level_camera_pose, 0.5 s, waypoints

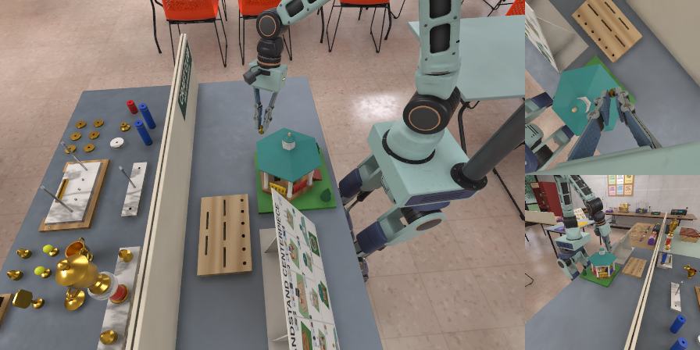R -14 617 634, -12 96 -24, -93 -2 38, 12. Base. Camera 1659, -2 82 58, 100 2 0
R496654409488596476407498538012 B500500500

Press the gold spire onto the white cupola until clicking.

R518648404495596473402500519000
